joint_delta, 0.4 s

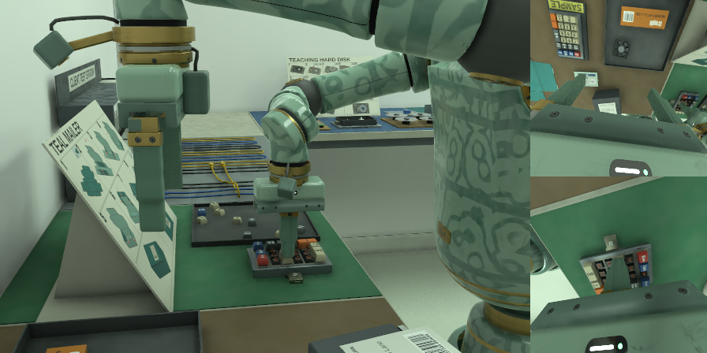R joints 83 9 -88 96 109 -111 26, 429 24 44, 1 0 -100, 99 11 1, 0. L joints 118 49 -97 70 142 -124 64, 574 385 257, 0 0 -100, 0 -100 0, 110. Torso joints 269. Base. Camera 496 866 408, -3 -96 -27, -100 3 0

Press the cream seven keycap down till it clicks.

R520502502510523493512501 L501499500499501499500500 B500500500
